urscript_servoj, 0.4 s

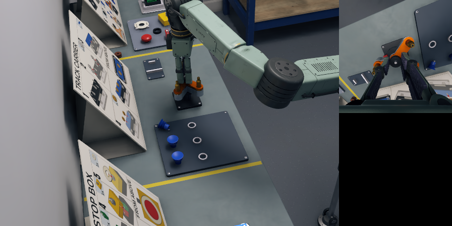R joints -26 106 76 91 74 103 132, 710 -190 94, 0 0 -100, 35 94 0, 28. Torso joints 584. Camera 929 916 923, -11 -75 -66, -97 21 -8
servoj([-0.4609, 1.8446, 1.3317, 1.5876, 1.2847, 1.7937, 2.3034])
rq_move(195)
set_torso([0.584])

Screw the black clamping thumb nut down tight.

servoj([-0.4580, 1.8340, 1.3217, 1.5873, 1.2944, 1.8043, 2.4259])
rq_move(255)
